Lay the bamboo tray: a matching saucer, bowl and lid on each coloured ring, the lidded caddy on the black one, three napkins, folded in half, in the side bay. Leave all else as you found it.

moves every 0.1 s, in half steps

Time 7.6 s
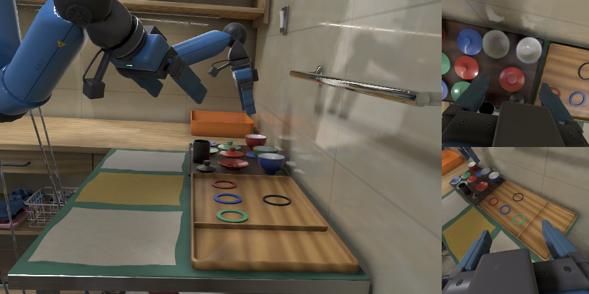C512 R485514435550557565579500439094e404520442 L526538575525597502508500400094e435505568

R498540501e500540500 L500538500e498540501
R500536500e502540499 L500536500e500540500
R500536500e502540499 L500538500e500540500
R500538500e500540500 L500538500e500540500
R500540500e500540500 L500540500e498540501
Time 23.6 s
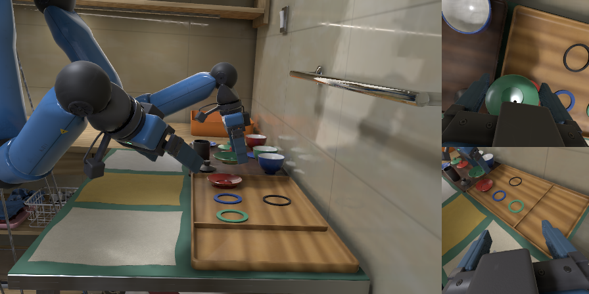C512 R485543435550557565579500439094e404550442 L519565535526597504512501401092e431537551

L500502402500496500500
L503502403499494498500
L501502404497494499500
L500500402498494501500
L500502402500494500500
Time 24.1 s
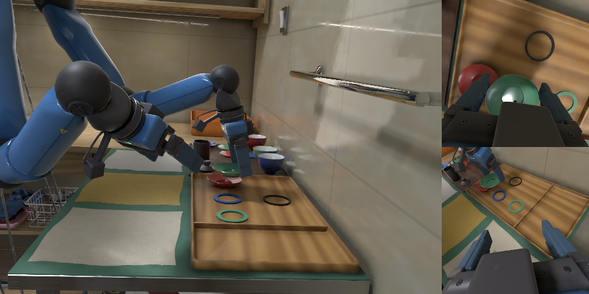C512 R485543435550557565579500439094e404550442 L520566508526597505518500402092e435531538

L500502402500494500500
L500500407499494498500
L500500414499494498500
L499504428498496501500
L500506442498498501500
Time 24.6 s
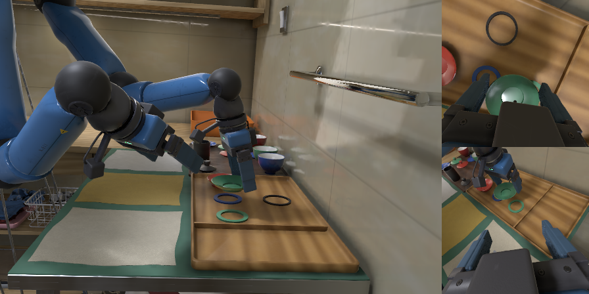C512 R485543435550557565579500439094e404550442 L520568483525597507523501403092e439520524

L500510458500498500500
L501514471499498498500
L499518479
L499520487
L500522488
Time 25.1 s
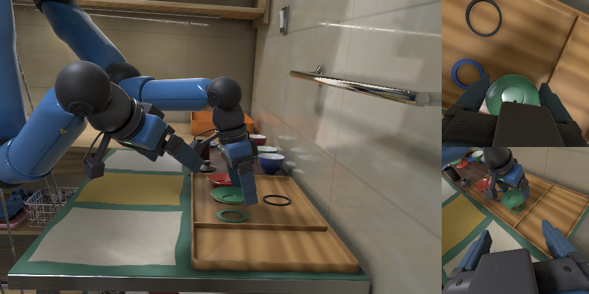C512 R485543435550557565579500439094e404550442 L520572475526596507525500403092e440515519

L499522491
L500520493
L500518496
L499510498
hold
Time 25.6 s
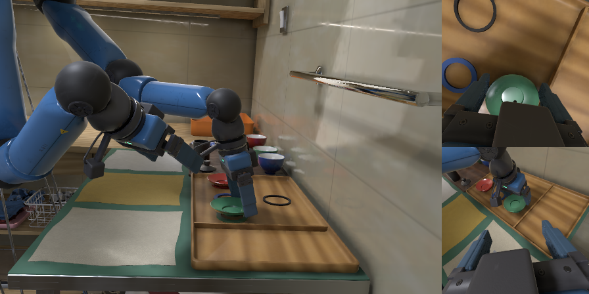C512 R485543435550557565579500439094e404550442 L520577474526596506525500403092e441513518

hold
L500504500
L502508499
L502508499
L500508500
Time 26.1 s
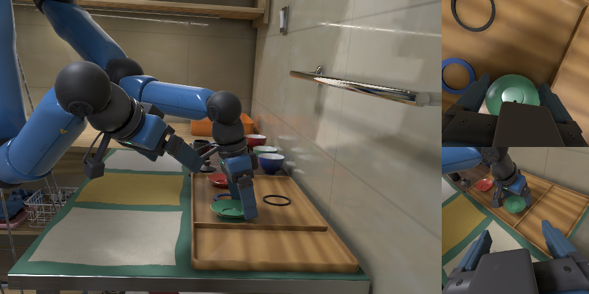C512 R485543435550557565579500439094e404550442 L520579474526596506525500403092e442512518

hold
L498500501
hold
hold
L500500500501500502510
